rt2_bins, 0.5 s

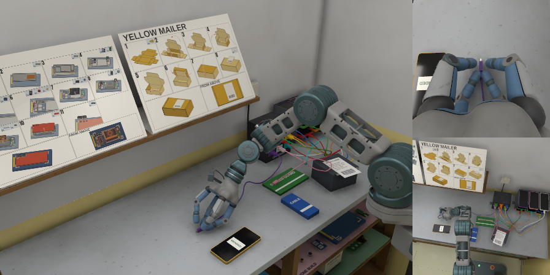R 461 -541 22, 71 -1 -71, -51 -70 -50, 21, tips 0 -26 157, 26 0 157, 0 14 157, -14 0 157. Base. Camera 1098 218 854, -57 -67 -47, -76 66 -1

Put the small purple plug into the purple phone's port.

0 143 128 128 128 128 128 222 128 128 128 128 128 128 128 128 129 128 128 129 128 128 128
